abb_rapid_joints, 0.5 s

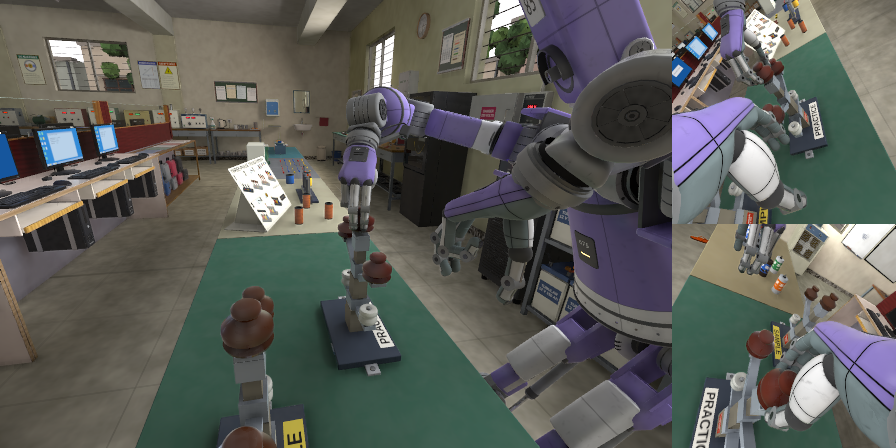R joints 134 34 -96 98 112 -55 -16, 504 8 265, 0 0 -100, 23 97 0, 43, tips 15 17 124, 24 75 126, 6 75 125, -10 41 60. L joints 102 87 -55 128 112 -69 -19, 383 243 272, 0 0 -100, -50 86 0, 60, tips 15 -9 125, 24 -84 125, 7 -84 125, -10 -40 66. Torso joints 384. Base. Camera 557 574 456, -1 -94 -34, -100 0 2
T_ROB_R: MoveAbsJ [134.2,33.8,-96.1,97.9,112.0,-54.5,-16.4], vmax, fine, tool0;
T_ROB_R: g_MoveTo 42.9;
T_ROB_R: Set_thumb [15.2,17.3,124.4];
T_ROB_R: Set_index [24.2,75.0,125.6];
T_ROB_R: Set_middle [6.4,75.4,124.9];
T_ROB_R: Set_ring [-10.3,40.5,60.4];
T_ROB_L: MoveAbsJ [102.4,87.2,-55.1,127.5,112.1,-69.3,-19.1], vmax, fine, tool0;
T_ROB_L: g_MoveTo 59.8;
T_ROB_L: Set_thumb [15.3,-9.2,124.7];
T_ROB_L: Set_index [23.6,-83.9,125.1];
T_ROB_L: Set_middle [6.8,-84.1,125.5];
T_ROB_L: Set_ring [-9.8,-40.1,65.9];
Set_torso [384.1];
Set_base [0.0,0.0,0.0];

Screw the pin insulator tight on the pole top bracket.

T_ROB_R: MoveAbsJ [147.3,29.9,-108.0,113.6,76.7,-57.3,64.9], vmax, fine, tool0;
T_ROB_R: g_MoveTo 28.0;
T_ROB_R: Set_thumb [16.5,34.4,121.4];
T_ROB_R: Set_index [22.9,65.9,124.2];
T_ROB_R: Set_middle [6.1,67.2,123.0];
T_ROB_R: Set_ring [-10.3,42.2,56.2];
T_ROB_L: MoveAbsJ [102.4,87.1,-55.1,127.5,112.0,-69.3,-19.0], vmax, fine, tool0;
T_ROB_L: g_MoveTo 60.4;
T_ROB_L: Set_thumb [15.5,-8.6,124.7];
T_ROB_L: Set_index [23.6,-84.1,125.1];
T_ROB_L: Set_middle [6.8,-84.3,125.5];
T_ROB_L: Set_ring [-9.8,-40.1,66.0];
